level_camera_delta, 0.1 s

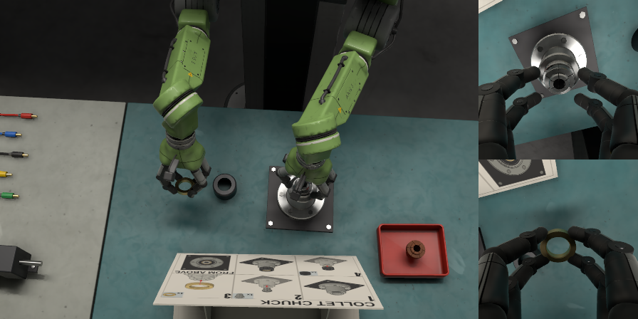R -160 1187 415, -5 95 -32, -97 2 22, 22, tips 19 -19 146, 18 19 146, -18 19 146, -18 -19 146. L 109 1190 419, -1 100 -1, -91 0 42, 43, tips 19 30 146, 18 -29 146, -18 -29 146, -18 29 146. Base. Camera 2175, -3 93 37, 100 3 0

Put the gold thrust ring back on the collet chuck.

R559496501500486497485t499513495i502481493m502483494r502518493 L507482493488495506515t500506500i500492500m500493500r500508500 B500500500
